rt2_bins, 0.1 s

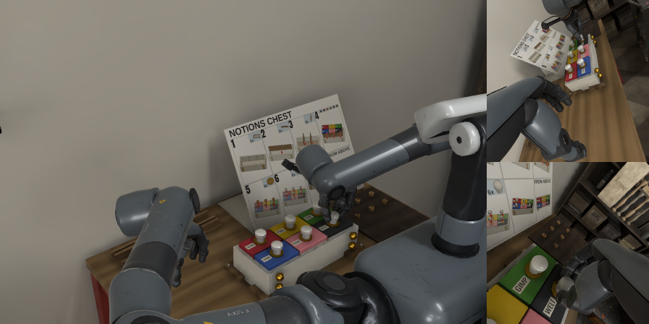R 514 -191 119, 0 0 -100, 15 -99 0, 21, tips 16 27 124, 25 65 124, 6 65 125, -14 43 57. L 438 260 209, 1 0 -100, -52 85 0, 66, tips 17 -6 124, 27 -88 125, 6 -88 125, -13 -40 67. Base. Camera -333 623 936, 73 -47 -50, -54 -84 0

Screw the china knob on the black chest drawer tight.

0 128 128 128 128 128 136 238 127 125 129 128 129 128 128 130 128 128 128 128 128 128 128 128 128 128 80 128 128 128 128 128 128 128 128 128 128 128 128 128 128 128
